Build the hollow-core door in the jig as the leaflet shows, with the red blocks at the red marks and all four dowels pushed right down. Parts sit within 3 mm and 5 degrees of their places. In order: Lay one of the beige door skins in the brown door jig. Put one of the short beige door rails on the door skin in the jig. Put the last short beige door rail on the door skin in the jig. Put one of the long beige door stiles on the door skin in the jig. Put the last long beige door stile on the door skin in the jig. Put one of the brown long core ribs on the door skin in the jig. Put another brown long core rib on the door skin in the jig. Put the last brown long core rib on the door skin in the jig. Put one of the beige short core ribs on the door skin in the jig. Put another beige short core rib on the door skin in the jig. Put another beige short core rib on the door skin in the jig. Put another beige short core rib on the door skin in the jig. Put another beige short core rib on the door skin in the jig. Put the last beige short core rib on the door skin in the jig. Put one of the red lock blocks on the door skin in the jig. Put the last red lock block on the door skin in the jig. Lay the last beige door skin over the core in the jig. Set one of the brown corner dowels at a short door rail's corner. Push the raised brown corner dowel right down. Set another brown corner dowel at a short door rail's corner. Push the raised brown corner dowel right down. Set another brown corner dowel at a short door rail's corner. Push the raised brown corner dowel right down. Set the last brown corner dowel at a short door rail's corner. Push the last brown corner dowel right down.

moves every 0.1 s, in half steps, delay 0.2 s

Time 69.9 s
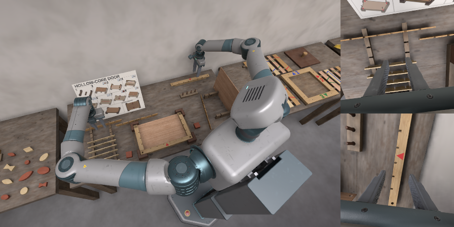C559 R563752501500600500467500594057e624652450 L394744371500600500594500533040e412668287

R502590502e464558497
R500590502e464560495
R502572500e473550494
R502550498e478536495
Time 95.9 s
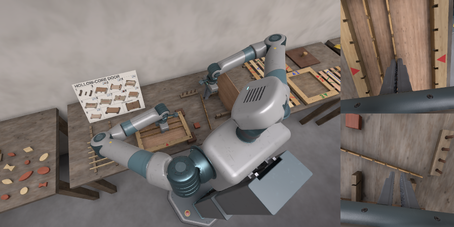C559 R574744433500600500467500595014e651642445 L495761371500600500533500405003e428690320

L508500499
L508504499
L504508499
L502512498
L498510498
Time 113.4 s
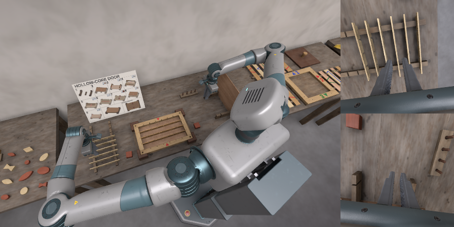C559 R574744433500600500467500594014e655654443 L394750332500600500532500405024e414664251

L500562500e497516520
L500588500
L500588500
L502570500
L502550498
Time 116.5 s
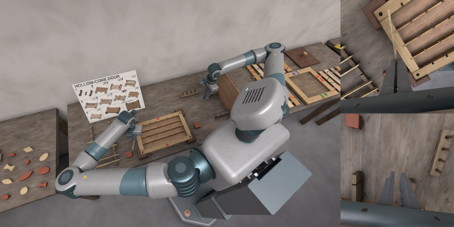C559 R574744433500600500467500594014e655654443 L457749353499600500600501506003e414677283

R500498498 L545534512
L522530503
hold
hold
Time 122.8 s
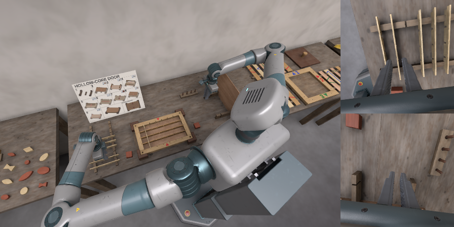C559 R574744433500600500467500594014e655654443 L407759327500600500467500594024e416670246

hold
L502510498
L502502498
L502500498500500500476
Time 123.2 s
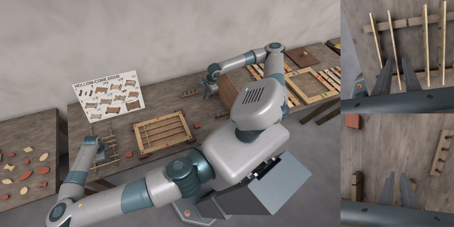C559 R574744433500600500467500594014e655654443 L407767327500600499467501594024e416672247

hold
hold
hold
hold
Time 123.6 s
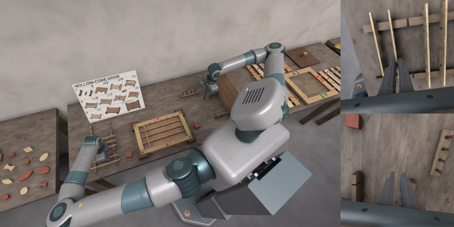C559 R574744433500600500467500594014e655654443 L407768327500600499467501594003e416673247

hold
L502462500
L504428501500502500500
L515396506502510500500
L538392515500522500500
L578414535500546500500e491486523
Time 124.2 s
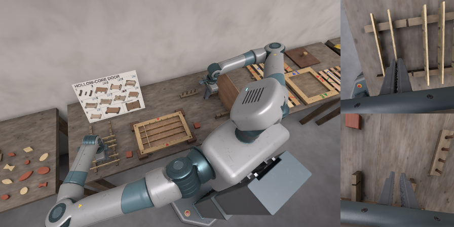C559 R574744433500600500467500594014e655654443 L407764327500600499467500594003e416671246

L614442552500568500500e487504549
L641468563500586500500e484516573
L654480569500594500500
L658486572500596498500
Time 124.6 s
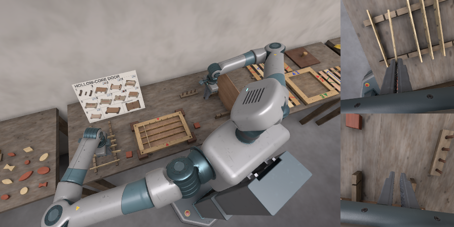C559 R574744433500600500467500594014e655654443 L417750331499600500487500599003e415668247

L660492570498596498500
L658498572498596498500
L658504572500598500500
L658508572500598500500e511546657
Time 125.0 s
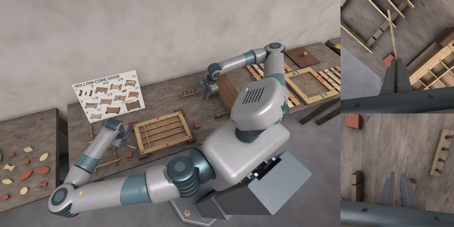C559 R574744433500600500467500594014e655654444 L444747344500600500543500590003e413675268

L654512569500594500500e521544660
L637516559500584498500e527538643
L611520547500568498500
L573528530500546498500
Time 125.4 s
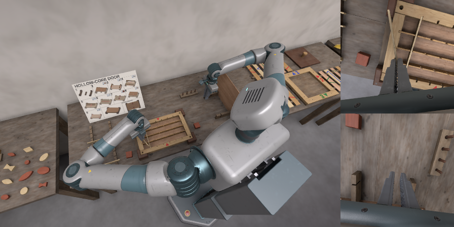C559 R574744433500600500467500594014e655654444 L469749355499600500583501556003e416682293

L540534515
L517528506
hold
L502506498502500500500
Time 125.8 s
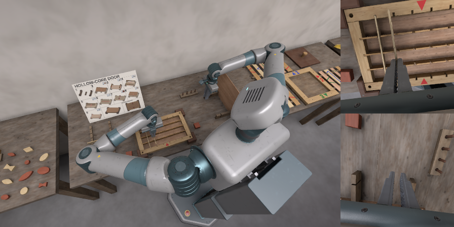C559 R574744433500600500467500594014e655654443 L480753360500600499594500533003e420687302

hold
hold
hold
hold
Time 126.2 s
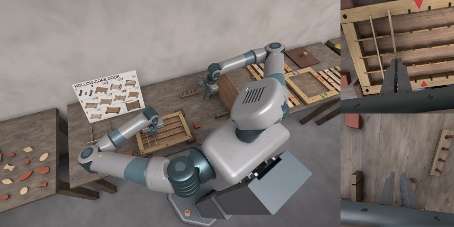C559 R574744433500600500467500594014e655654443 L481755360500600500594500533003e420687302

hold
hold
L499498496
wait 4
L500502498
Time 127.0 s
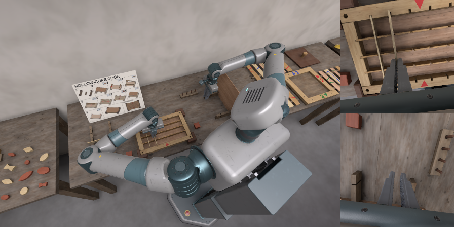C559 R574744433500600500467500594014e655654443 L481755360500600500594500533003e420687301

L500508498
L500514498
L500520498
L500522498
L500524498
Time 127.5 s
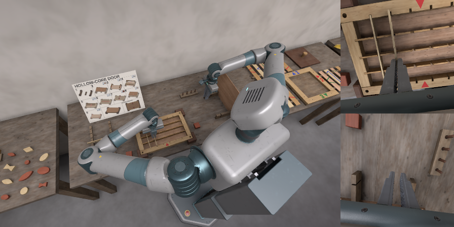C559 R574744433500600500467500594014e655654443 L481757360500600500594500533003e420688301

L500526498
L500528498
L500522498500500500500
hold
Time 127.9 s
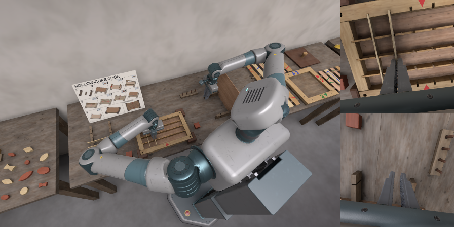C559 R574744433500600500467500594014e655654443 L481760360500600500595500533003e420690300

hold
hold
L501502496500500500511
hold
hold
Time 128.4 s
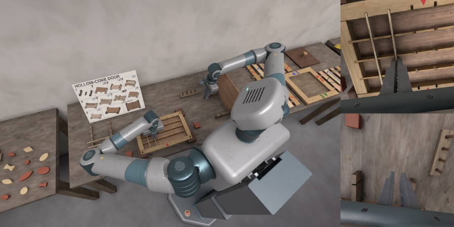C559 R574744433500600500467500594014e655654443 L481762360500600501595500533003e421691300

L500498498
L500492498
L500462498
L492432497500496500510
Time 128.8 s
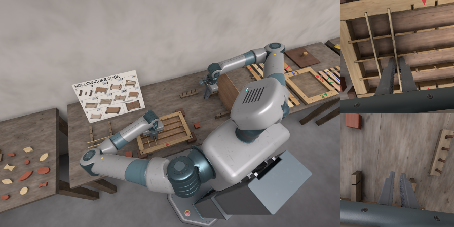C559 R574744433500600500467500594014e655654443 L481763360500600501595500533014e421691300

L461416491500478500500
L422420481500456500500e469440445
L383438472500434500500e466440409
L357456465500418500500e469444387
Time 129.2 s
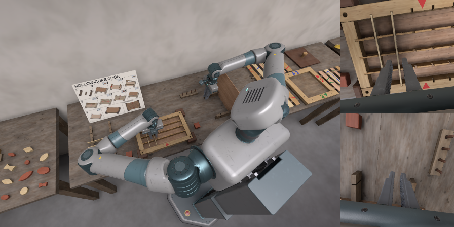C559 R574744433500600500467500594014e655654443 L478754360500600501593500538024e418685297

L342472463500408500500
L336480462500404500500
L334486462500404500500
L332492461500404500500
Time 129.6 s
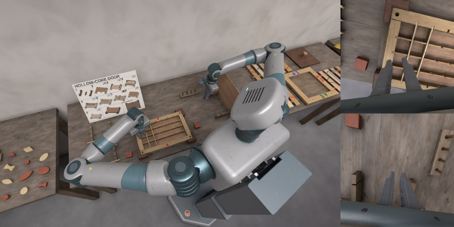C559 R574744433500600500467500594014e655654443 L459747356500600501572500569024e414678283

L332498459500404500500
L332502459500404500500
L336504462500406502500e500476452
L344508463500410502500e500482468
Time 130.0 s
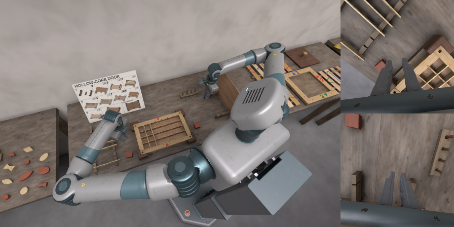C559 R574744433500600500467500594014e655654443 L429746349501600500521500598024e413673265

L377516471500428502500e500490482
L414522478500450502500e503506492
L455520488500474502500e502508500
L481512493
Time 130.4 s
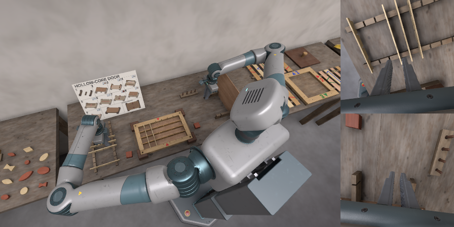C559 R574744433500600500467500594014e655654443 L406748344501600500475500597024e413671260

hold
hold
hold
hold
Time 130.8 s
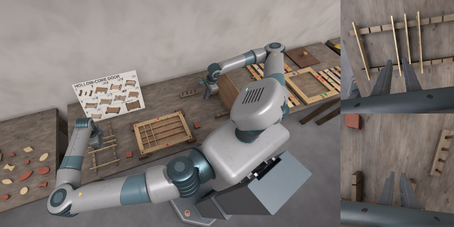C559 R574744433500600500467500594014e655654443 L401750343500600500467500595024e413671260

hold
L504498501
hold
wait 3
L502530500
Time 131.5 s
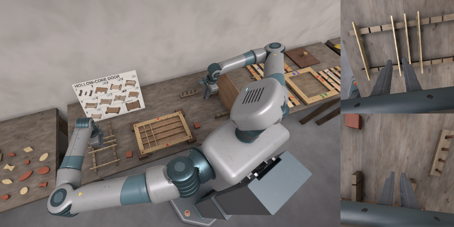C559 R574744433500600500467500594014e655654443 L402750344500600500468500595024e413671260

L502564500
L502588500
L502590502
L500572500
L502550498
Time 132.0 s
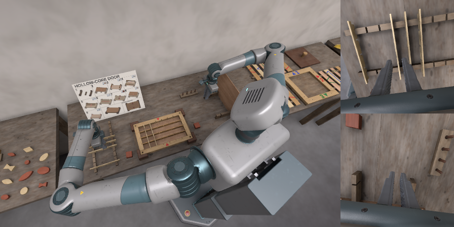C559 R574744433500600500467500594014e655654443 L402757344500600500468500595024e414674261

L502526498
hold
hold
L500498500500498500476
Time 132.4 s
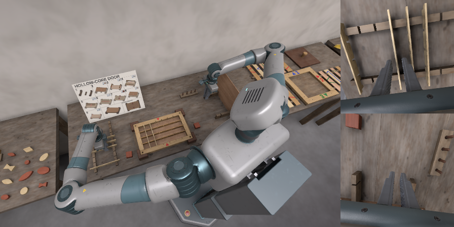C559 R574744433500600500467500594014e655654443 L402768344500600500468500595024e415679262

hold
hold
hold
hold
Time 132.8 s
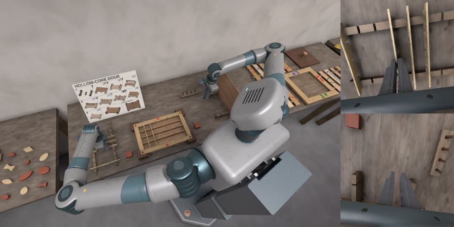C559 R574744433500600500467500594014e655654443 L402768344500600500467500594003e415679263

hold
L502464498
L504430499502502500500
L518398502502508500500
L540394505500518500500e492462497
L580414517500538500500e492472511
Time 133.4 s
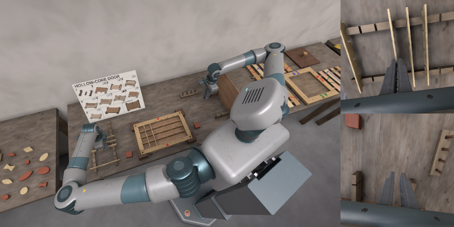C559 R574744433500600500467500594014e655654443 L402762344500600500467500595003e414676261

L620442526498560500500
L649468532498574500500
L661480536498582500500
L665488534500582500500
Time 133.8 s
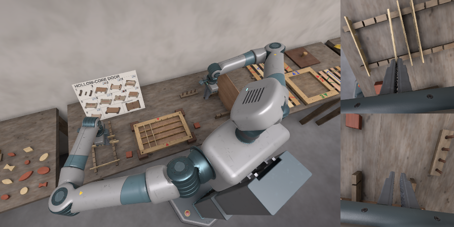C559 R574744433500600500467500594014e655654443 L414749347500600500489500599003e413673263

L667490536500584498500e500524579
L667494536500584498500e503526595
L667498536498584498500e507530610
L667502536498582498500e514534621
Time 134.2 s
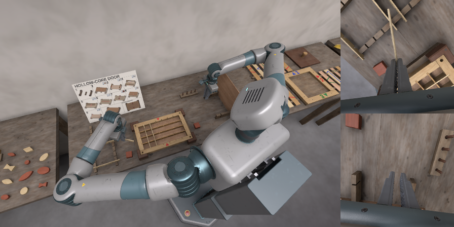C559 R574744433500600500467500594014e655654443 L440747353499600500533500594003e413676274

L667506534500582498500e521538626
L665508534500582500500e530540637
L661512534500580500500e540540641
L641516529500572500500
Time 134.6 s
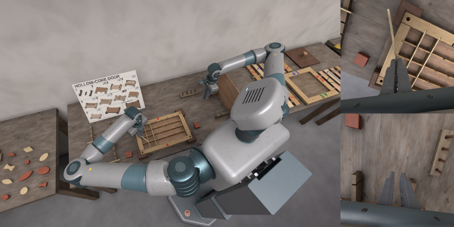C559 R574744433500600500467500594014e655654444 L463748358500600500567500574003e415680288

L614520523500558498500
L575528514500538498500
L541534508
L518526500
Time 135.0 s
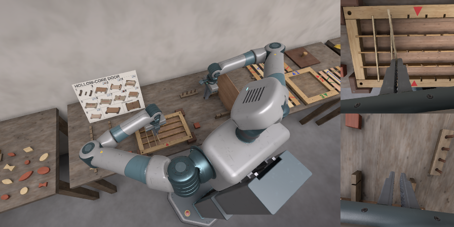C559 R574744433500600500467500594014e655654444 L488751363499600500592501538003e423687311

L504516499
hold
hold
hold
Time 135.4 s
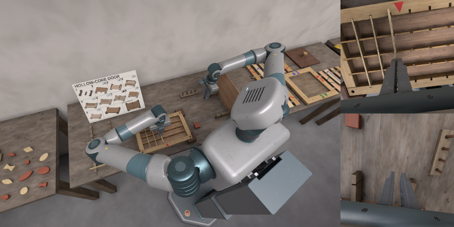C559 R574744433500600500467500594014e655654443 L491755364500600500594500533003e424690312

hold
hold
hold
L499498496
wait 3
L500504498500502500500
L500508498502502500500
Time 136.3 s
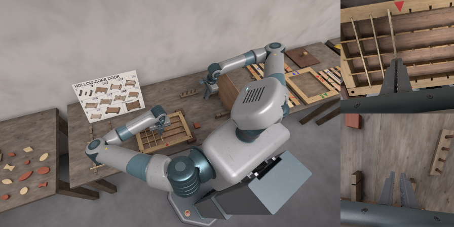C559 R574744433500600500467500594014e655654443 L491755364500600500594500533003e424690312

L501514496
L501518496
L501522496
L500524498
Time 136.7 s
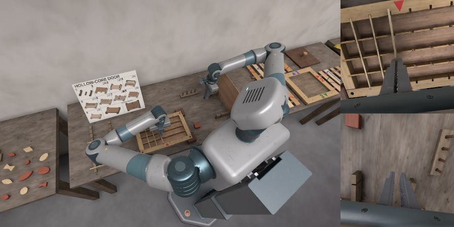C559 R574744433500600500467500594014e655654443 L491757364500600501595500532003e424691311

L500526498
L498526500
L498522498
hold
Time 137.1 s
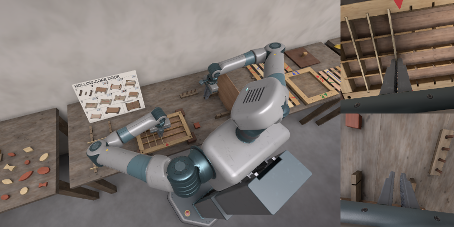C559 R574744433500600500467500594014e655654443 L491761364500600501595500532003e425693310

hold
hold
L498502498500500500511
hold
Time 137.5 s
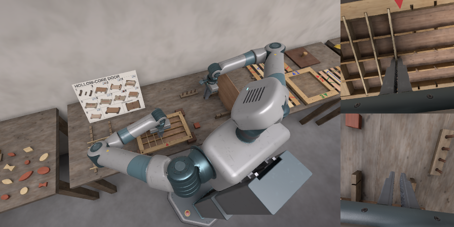C559 R574744433500600500467500594014e655654443 L491763364500600501595500532003e425694310

hold
L501498496
L503492496
L501464496
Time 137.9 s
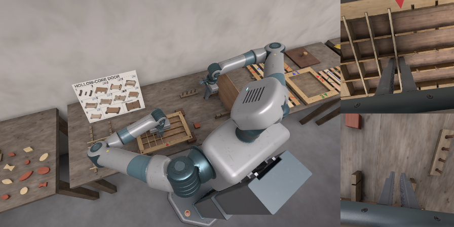C559 R574744433500600500467500594014e655654443 L491763364500600501595500532014e425694310

L495432495500498500510
L466416479500482500500
L433420461500462500500e458442438
L399440438498442500500e448444388
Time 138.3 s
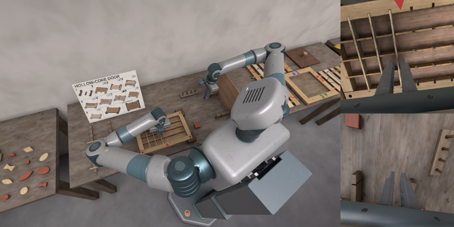C559 R574744433500600500467500594014e655654443 L490755363500600501594500534024e423690310

L375458425498430500500e451446356
L362472417498422500500e458448333
L356480412500418500500
L354486412500418500500
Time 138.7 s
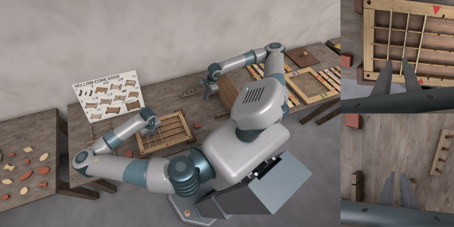C559 R574744433500600500467500594014e655654443 L475748355500600500580500560024e417684296

L354490414500418500500
L354494414500418500500
L354496414500418502500
L354500414500418502500
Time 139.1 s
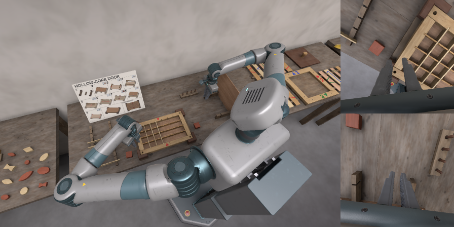C559 R574744433500600500467500594014e655654443 L449746340501600500541499591024e413673262

L354502414500418502500
L356504414500418500500
L364506419500422500500
L392516435500438502500
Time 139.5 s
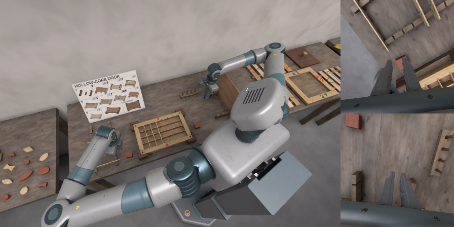C559 R574744433500600500467500594014e655654443 L426746327500600500497500600024e416666243

L425522456500458502500
L461522475500478502500
L483512488
hold
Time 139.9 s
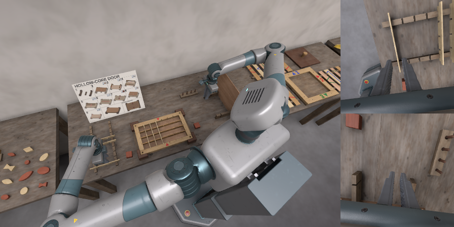C559 R574744433500600500467500594014e655654443 L411749319501600500470500595024e419663236

hold
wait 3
L504498501
L504498503
hold
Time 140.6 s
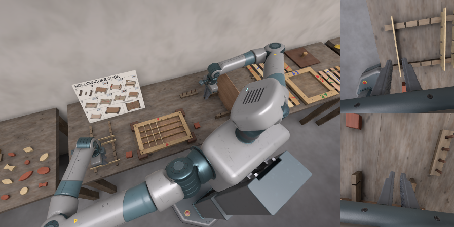C559 R574744433500600500467500594014e655654444 L410750318500600500468500595024e419663235

hold
hold
hold
L502530500
L502562500498498500500e493518521
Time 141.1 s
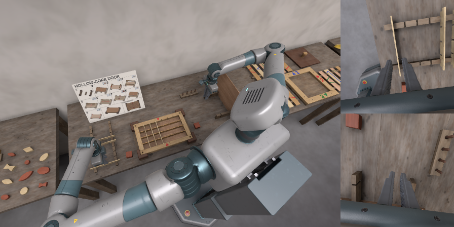C559 R574744433500600500467500594014e655654444 L410750318500600500468500595024e419663235

L502588500
L500588500
L500570498
L503548496
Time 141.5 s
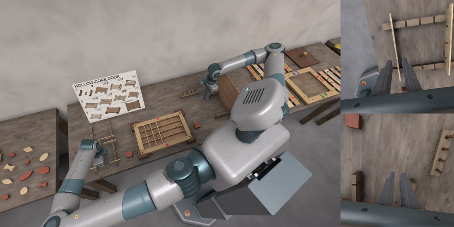C559 R574744433500600500467500594014e655654443 L410759319500600499467501594024e418665238

L502526498
hold
hold
L502500498500500500476
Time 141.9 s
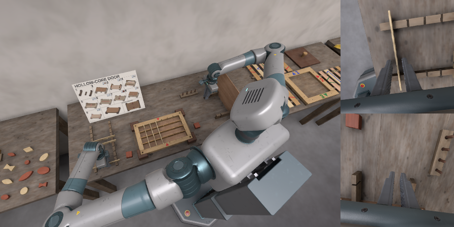C559 R574744433500600500467500594014e655654443 L410768318500600499467501594024e418668240

L502498498
hold
hold
hold
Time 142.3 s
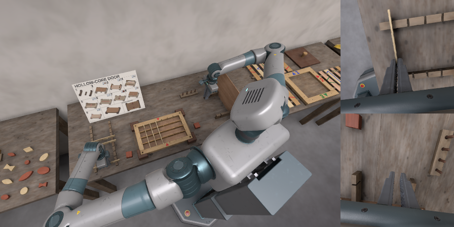C559 R574744433500600500467500594014e655654443 L410768318500600499467501594003e418668240

hold
L502464500
L504430501502502500500
L515400506502506500500
L532394514500514500500
L570414536500534500500
